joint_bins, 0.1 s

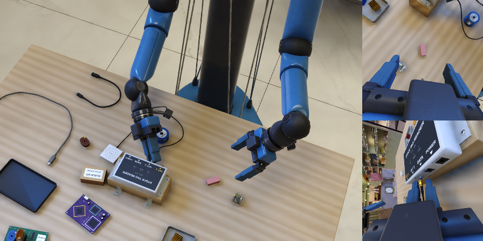R joints 4 -5 84 63 -33 -10, 564 -137 57, 80 44 -41, -11 -56 -82, 15. L joints 3 15 89 34 -94 -73, 557 116 125, 15 -56 -82, -97 -25 -1, 94. Torso joints 749. Base. Camera 1398 35 1495, -57 -7 -82, -19 98 5

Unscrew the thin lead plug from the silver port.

129 129 126 131 125 127 15 128 128 128 128 128 128 255 128 128 128 128
